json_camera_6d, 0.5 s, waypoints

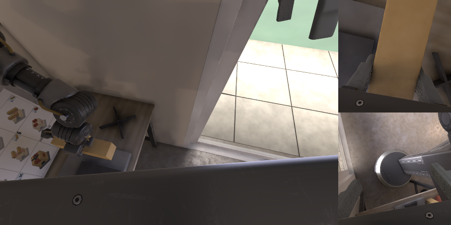R 190 -137 231, 23 78 58, -18 62 -76, 110. L -341 127 630, -32 38 87, 22 -86 46, 57. Base. Camera 1496, 0 -47 -88
{"right": {"position": [0.190, -0.137, 0.231], "rotation": [0.956, -0.070, -0.286, -0.183, 0.620, -0.763], "gripper": 0.110}, "left": {"position": [-0.341, 0.127, 0.630], "rotation": [-0.923, -0.337, -0.189, 0.219, -0.860, 0.461], "gripper": 0.057}, "base": [0.000, 0.000, 0.000]}

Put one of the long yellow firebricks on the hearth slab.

{"right": {"position": [0.190, -0.136, 0.230], "rotation": [0.956, -0.070, -0.286, -0.182, 0.621, -0.763], "gripper": 0.110}, "left": {"position": [-0.330, 0.162, 0.658], "rotation": [-0.921, -0.342, -0.185, 0.224, -0.856, 0.465], "gripper": 0.047}, "base": [0.000, 0.000, 0.000]}
